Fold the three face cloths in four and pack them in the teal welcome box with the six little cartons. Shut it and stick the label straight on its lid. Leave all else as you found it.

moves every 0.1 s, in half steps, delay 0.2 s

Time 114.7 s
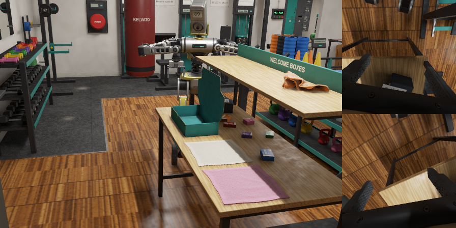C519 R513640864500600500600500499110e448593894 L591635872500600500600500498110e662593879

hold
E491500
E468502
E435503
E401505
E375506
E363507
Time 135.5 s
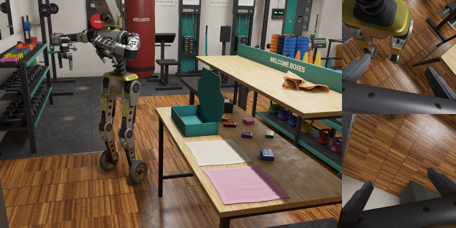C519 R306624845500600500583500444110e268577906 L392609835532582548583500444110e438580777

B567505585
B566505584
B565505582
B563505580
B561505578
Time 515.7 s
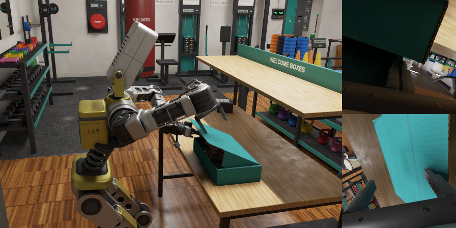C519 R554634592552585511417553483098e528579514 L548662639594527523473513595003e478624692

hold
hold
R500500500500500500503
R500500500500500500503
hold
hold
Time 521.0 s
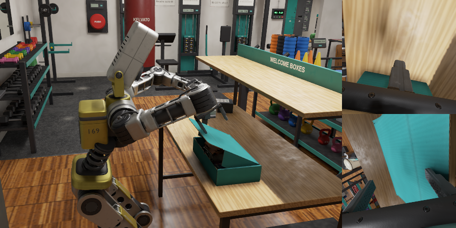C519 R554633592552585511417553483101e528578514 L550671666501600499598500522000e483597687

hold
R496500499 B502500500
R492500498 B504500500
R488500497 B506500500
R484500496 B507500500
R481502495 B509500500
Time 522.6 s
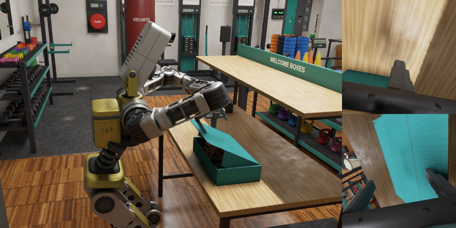C519 R554633592552585511417553482101e540575516 L564671669500600500598500521000e497597690

R471500493 B515500500
R472500495 B514500500
R474500496 B513500500
R477502494 B512500500
R479502495 B511500500
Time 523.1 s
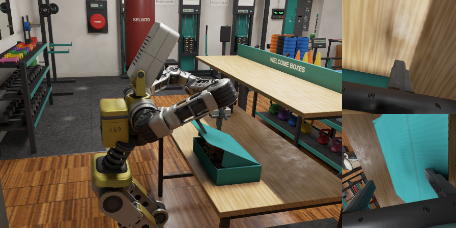C519 R554633592552585511417553483101e548573519 L573671671500600500598500521000e507597693

R483500496 B509500500
R488500497 B507500500
R492500498 L500500500 B505500500
R494502499
hold
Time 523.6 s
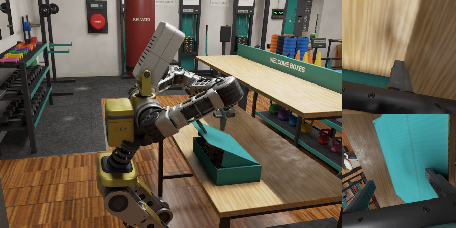C519 R554633592552585511417553483101e551572520 L577671673500600500598500521000e510597694

hold
hold
R500500500 L503500497
L516504483
L530506468
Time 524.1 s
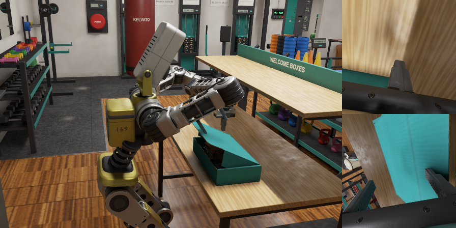C519 R554633592552585511417553483101e552572520 L578671673500600500598500521000e511597694

L541508450
L544508437
L540510428e546510445
L534508422e541502444
L529506416
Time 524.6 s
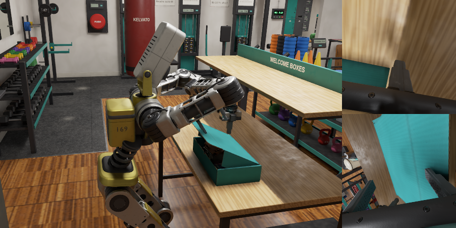C519 R554633592552585511417553483101e552572520 L586672663500600500598500521000e520600685

L526504412
L524504409
L522504409
L518504410e527506432
L515504413e523504432
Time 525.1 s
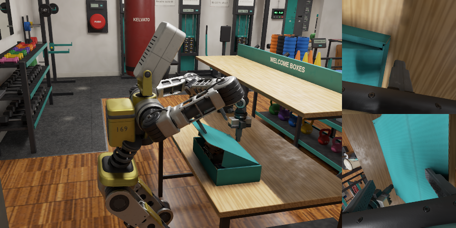C519 R554633592552585511417553483101e552572520 L593674640500600500598500521000e530602670

L514506419
L511508422
L507508428
L506510435
L502512449
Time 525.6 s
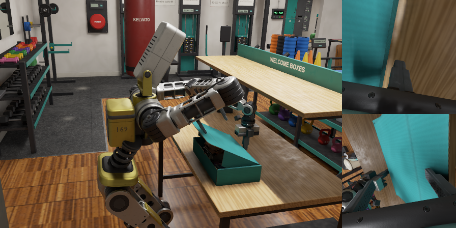C519 R554633592552585511417553483101e552572520 L597675617500600500598500521000e536605652

L499510463
L495506480
L492504492
L494502501
hold
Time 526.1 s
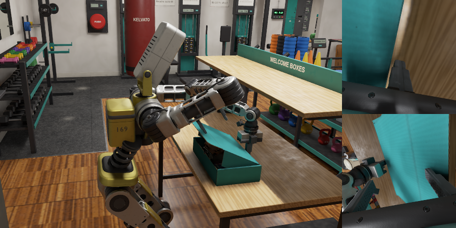C519 R554633592552585511417553483101e552572520 L597678605500600500598500521000e537609642

L498500500
hold
R500502500500500500497
R494506499500500498500
R486514499500500498497
R480522499500500498500
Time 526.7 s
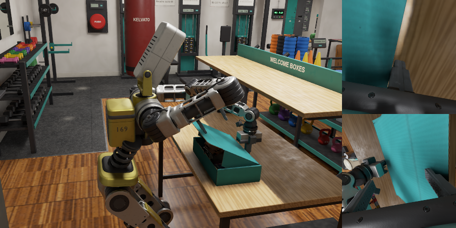C519 R554633592552585511417553483098e552572520 L597678605500600500598500521000e537608643

R478528499501498496500
R478530499
R480530499500500498500
R484532498
R486534499500500500497
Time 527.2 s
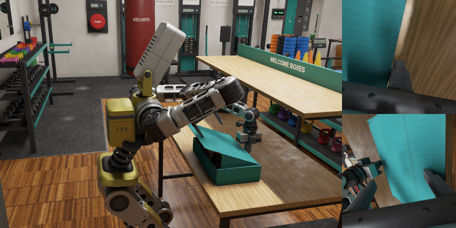C519 R550639592554583512419555482095e553573524 L597678605500600500598500521000e537608643

R488536497
R490536498
R492538498
R492538498
R494538499
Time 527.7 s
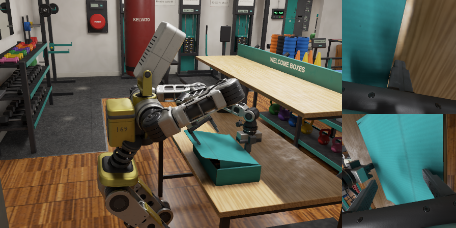C519 R546648591555583512419556483091e555576530 L597678605500600500598500521000e537608643

R494536499
R496536499e505514520
R498538500
R502538500
R506534501
